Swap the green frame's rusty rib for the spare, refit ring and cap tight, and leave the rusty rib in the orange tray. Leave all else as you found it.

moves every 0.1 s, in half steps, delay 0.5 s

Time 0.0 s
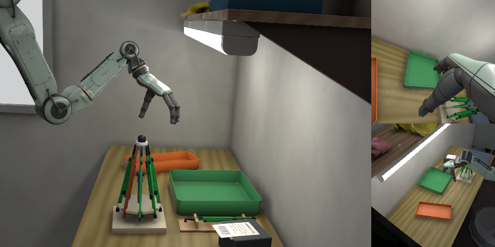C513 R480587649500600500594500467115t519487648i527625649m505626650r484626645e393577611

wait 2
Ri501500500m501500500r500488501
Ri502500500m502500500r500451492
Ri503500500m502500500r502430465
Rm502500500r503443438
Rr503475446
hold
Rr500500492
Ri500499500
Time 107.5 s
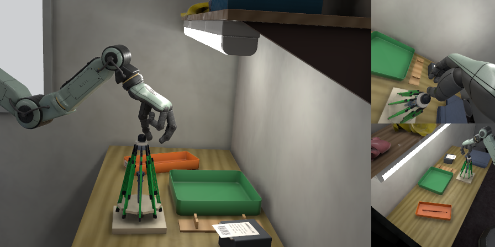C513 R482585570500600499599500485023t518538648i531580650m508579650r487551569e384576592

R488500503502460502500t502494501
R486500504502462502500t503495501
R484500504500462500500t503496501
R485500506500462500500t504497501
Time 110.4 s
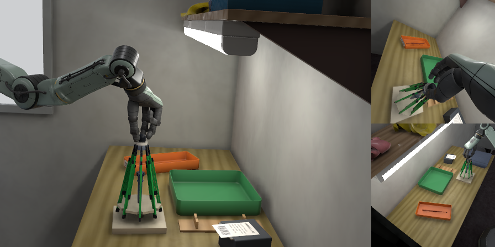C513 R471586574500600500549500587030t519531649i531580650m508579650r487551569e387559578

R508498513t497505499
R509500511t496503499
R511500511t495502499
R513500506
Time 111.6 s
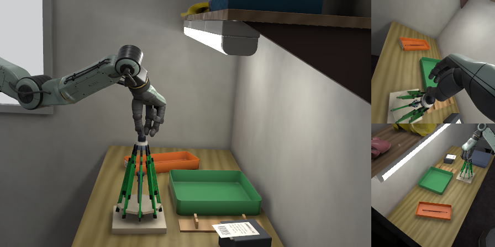C513 R473585582500600500549500587023t520538647i531580650m508579650r487551569e389559582

R508502485
R506502483t498491501
R504502483
R502502482t501491502
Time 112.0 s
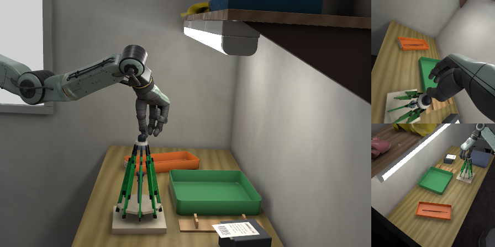C513 R476585582500600500549500587024t519536648i531580650m508579650r487551569e390555582

R500502482t502491502
R496502484
R494502485500500500500t504494501
R492500487500498500500
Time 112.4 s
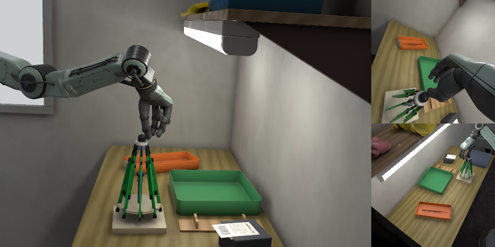C513 R479585580500600500549500587025t516535648i531580650m508579650r487551569e391550581

R492500487500496500500t505497501
R491500489500496500500t505498500
R487500490500496500500t505500500
R487500494t504501500
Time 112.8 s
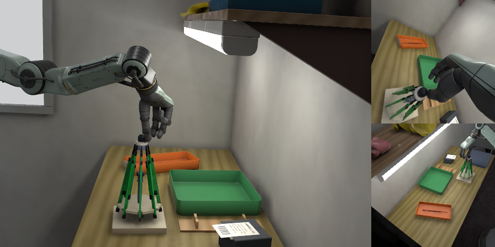C513 R479586577500600500549500587031t515530649i531580650m508579650r487551569e391547580

R487500496500498500500t504502500
R486500498500496500500
R486500500t503503500
R488500501
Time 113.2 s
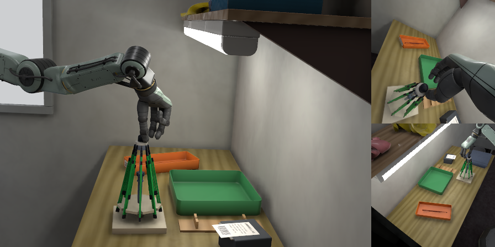C513 R478585574500600500546500589033t518528649i531580650m508579650r487551569e391546578

R488500501t503504499
R492500503t503505499
R494500503
Rt502505499
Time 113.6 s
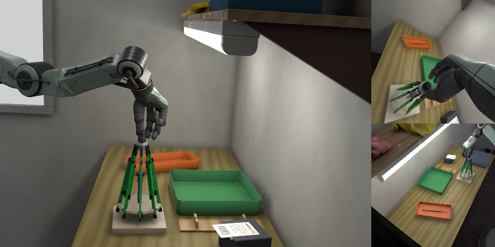C513 R475586573501600500543500590032t519528649i531580650m508579650r487551569e390549578

hold
Rt502505499
Rt501505499
R500498504t501506499
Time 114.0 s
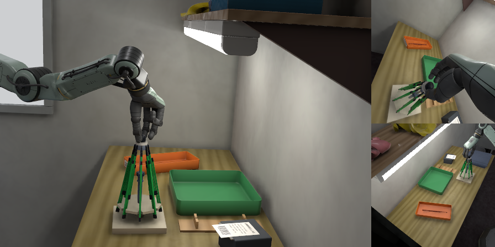C513 R473586573500600500543500590031t520530649i531580650m508579650r487551569e389552578

R499498504
R497498506
R495498509
R495498511
R493498511t501507499
